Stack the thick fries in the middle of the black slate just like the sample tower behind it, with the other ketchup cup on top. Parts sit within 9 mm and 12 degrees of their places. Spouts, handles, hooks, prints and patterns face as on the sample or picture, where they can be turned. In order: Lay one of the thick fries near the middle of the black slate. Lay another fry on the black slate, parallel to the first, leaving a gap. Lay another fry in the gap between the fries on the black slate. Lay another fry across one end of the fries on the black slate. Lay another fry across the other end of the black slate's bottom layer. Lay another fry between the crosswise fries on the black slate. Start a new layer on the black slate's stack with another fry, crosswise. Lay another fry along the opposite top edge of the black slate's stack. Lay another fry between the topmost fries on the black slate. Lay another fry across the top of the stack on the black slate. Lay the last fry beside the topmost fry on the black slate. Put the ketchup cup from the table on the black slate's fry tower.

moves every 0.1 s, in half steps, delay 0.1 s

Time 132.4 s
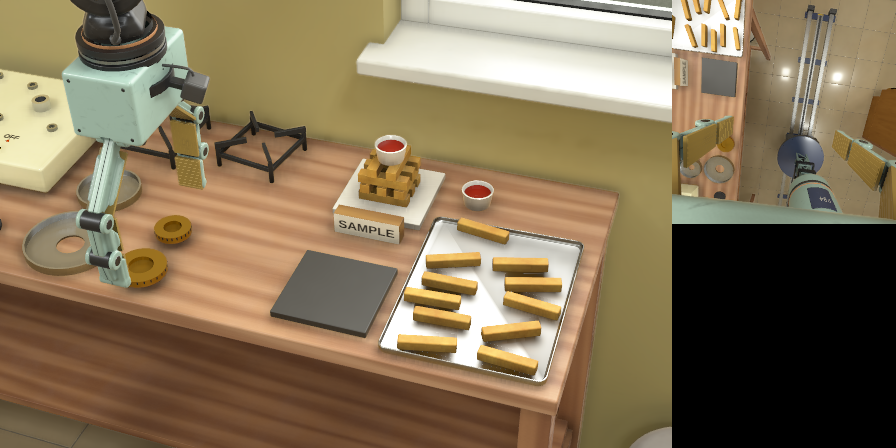C538 R442696504500600500464500407176e351537498

hold
B504500500
B514500500
B528500500
B541500500
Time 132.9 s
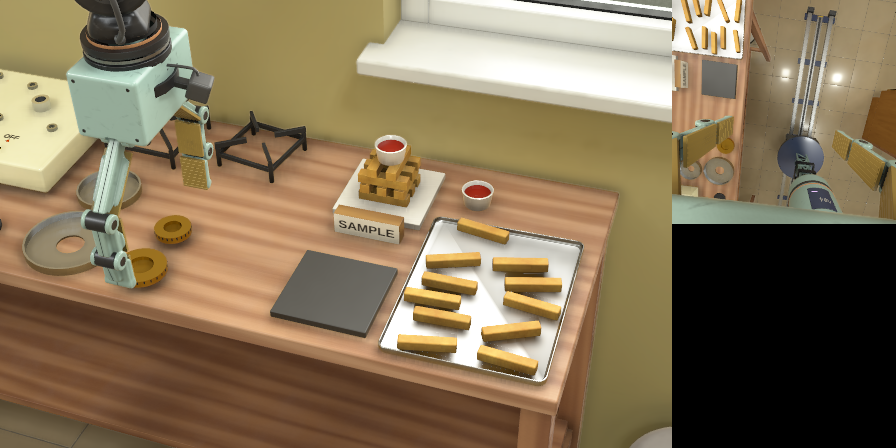C538 R447696502501600500464500407176e355537496

B551500500
B558500501
B561500501
B560500500
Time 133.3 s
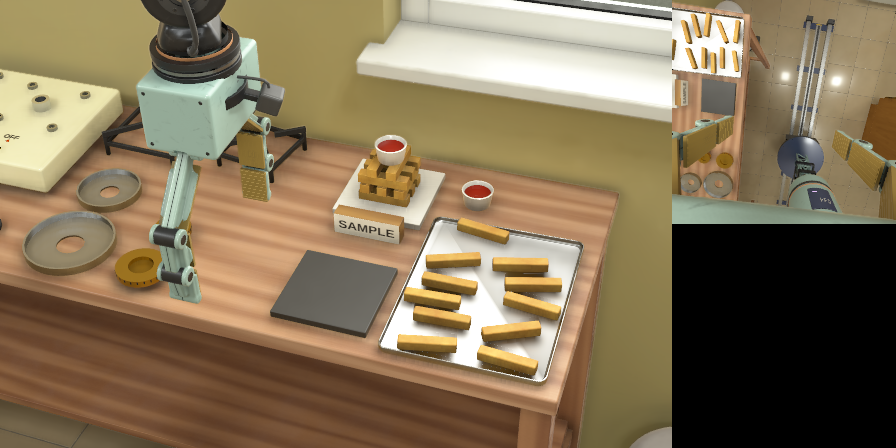C538 R468696494500600500464500407176e377537488

B555500500
B547500500
B536500500
B523500500
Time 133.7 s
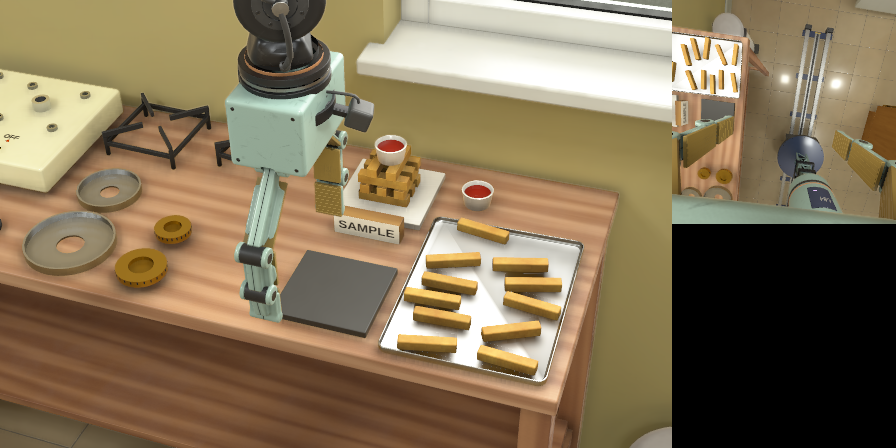C538 R487697487500600500464500407176e396537481

hold
hold
hold
hold
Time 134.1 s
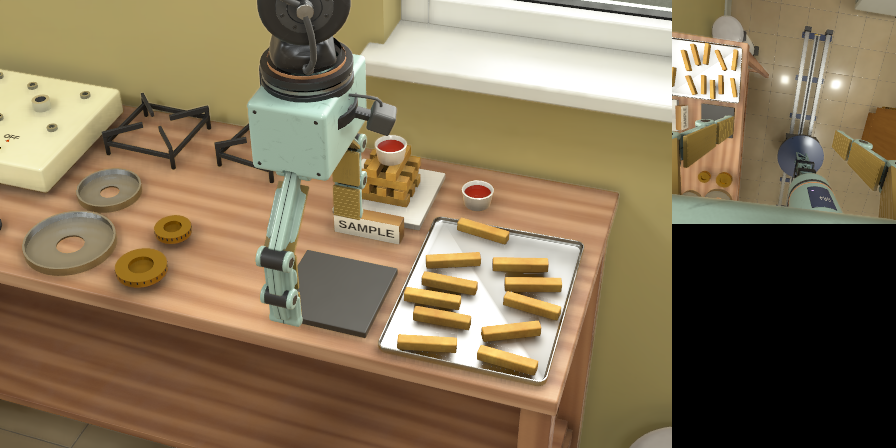C538 R489696487500600500464500407176e398537480

hold
hold
R500504500500500500460
R500508500500500500460
R501516501500498500460
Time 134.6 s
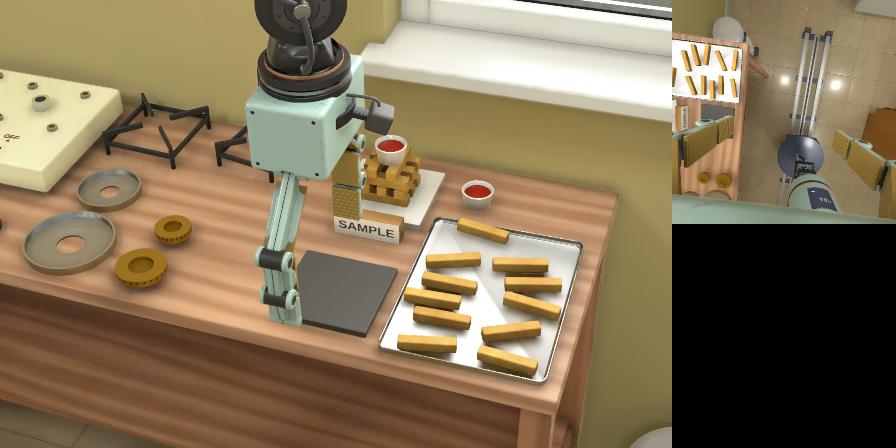C538 R489697486500600500464500407165e398537480

R503524506500496500460
R507532516500492500460
R514538526500484500460
R522544540500474500473
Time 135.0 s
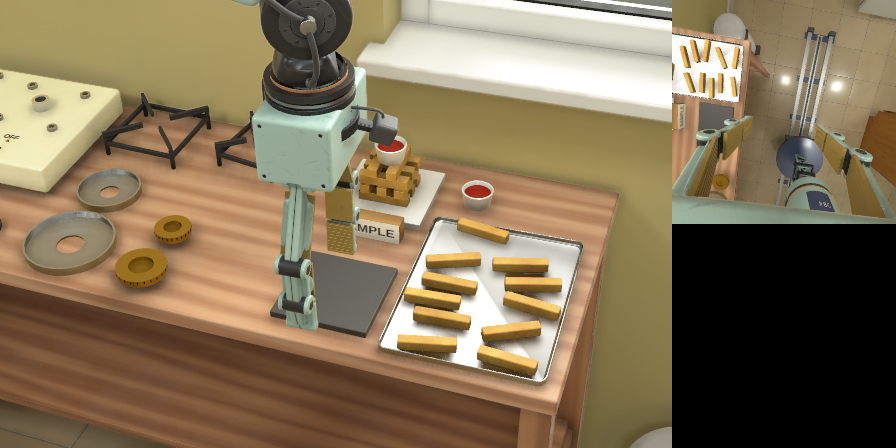C538 R490703489500600500470500404107e404540482

R530550554500464500500
R537554570501456499500
R541556580501450499500
R544558585501446499500
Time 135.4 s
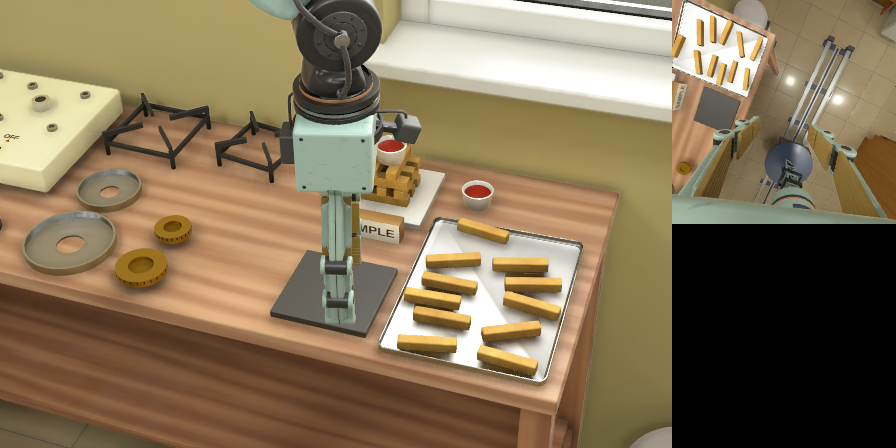C538 R498714502499600499500499400095e416546489

R547562588501444499500
R547564588503442497500
R547564588503442497500
R547564588503444497500
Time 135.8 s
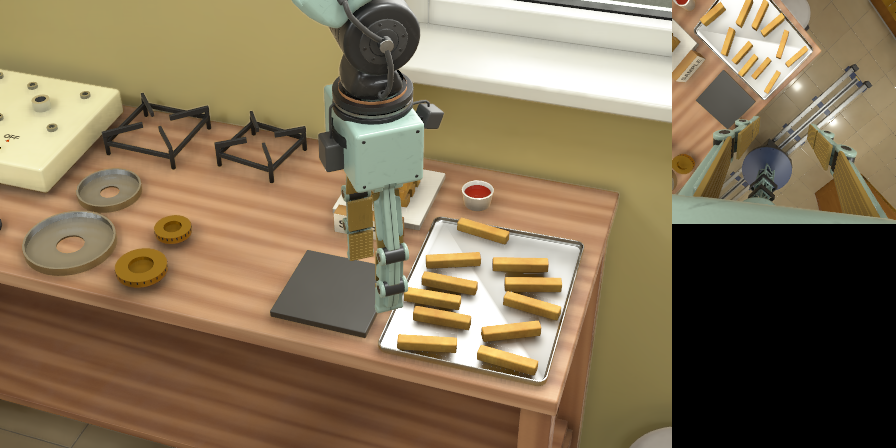C538 R507727521499600498540499408094e430557501

R547562588504444496500
R548562590504442496500
R548558587504442496500
R548556587503444497500
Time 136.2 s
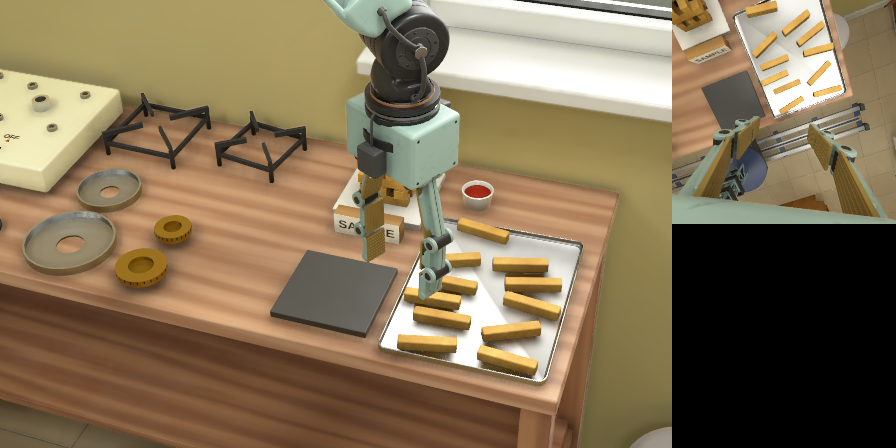C538 R517740539499600499573500432095e442569513

R546552581503448497500
R540546576503452497500
R534540564504460496500
R526532547504470496500
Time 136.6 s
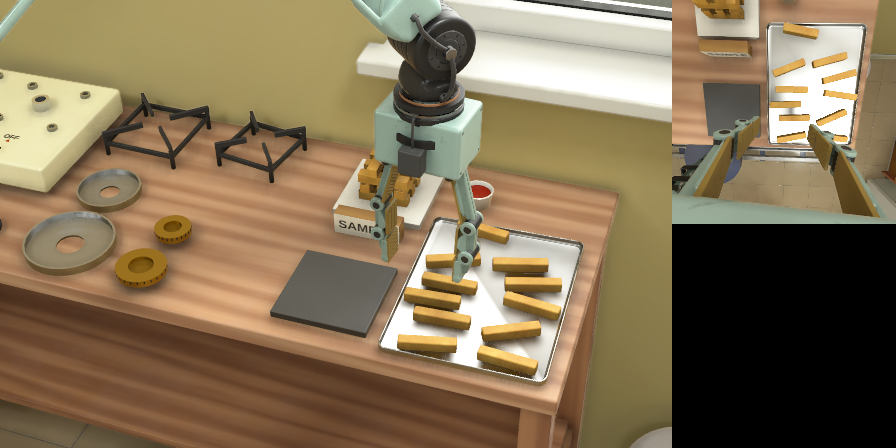C538 R525750554499600498592501460094e450581524

R519526531504478496500
R512520519503488497500
R506512509503494497500
R503504503
